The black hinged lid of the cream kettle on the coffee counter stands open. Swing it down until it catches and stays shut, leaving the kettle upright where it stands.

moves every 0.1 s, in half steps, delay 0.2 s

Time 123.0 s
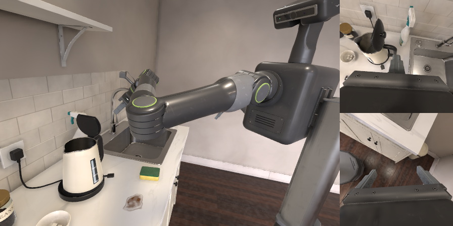C518 R594598565452588505468477592110e661579509 L444564426434574514516496599000e491537347

L491508499
hold
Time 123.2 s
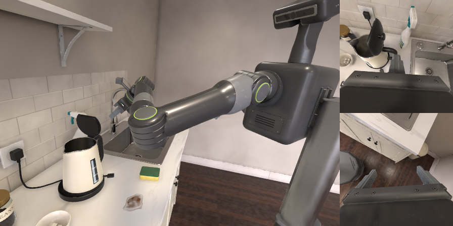C518 R594598565452588505468477592110e661579509 L440569427432572514517496599000e493544348

L504496499501500502500
L504498499
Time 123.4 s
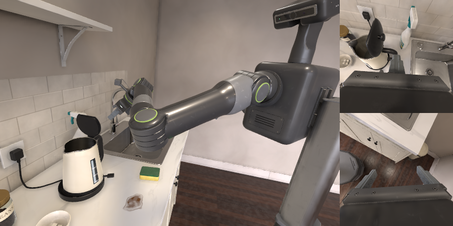C518 R594598565452588505468477592110e661579509 L439570427431571514517496599000e493545348

hold
hold
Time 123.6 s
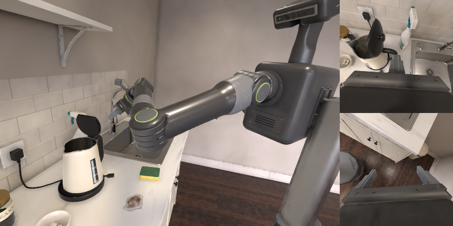C518 R594598565452588505468477592110e661579509 L439570427431571515517496599000e493545349

hold
hold
L506494498
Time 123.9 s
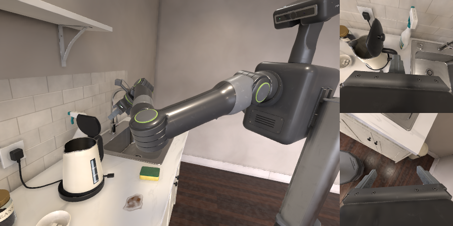C518 R594598565452588505468477592110e661579509 L439570427431571515517496599000e493546349

hold
L505494496
L503496497
